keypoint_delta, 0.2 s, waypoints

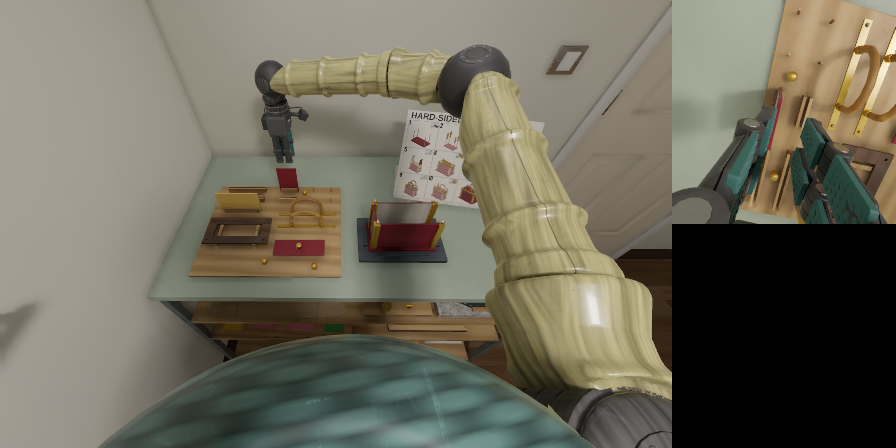R -164 547 734, 1 100 -1, -6 -1 -100, 26. Base. Head -10 51. Camera 730, 0 78 63, 100 0 0

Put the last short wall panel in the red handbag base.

R493520506495499504500501503 B500500500
